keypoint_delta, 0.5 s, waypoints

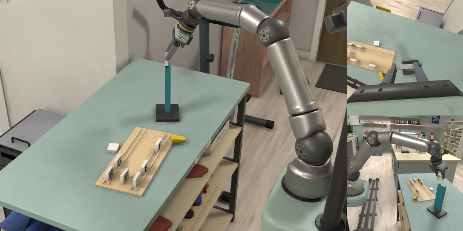R -12 900 1840, -49 87 0, -1 0 100, 44. Base. Camera 1192, 1 54 84, 100 -1 0

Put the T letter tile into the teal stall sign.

R504512531502500503498500490 B500500500
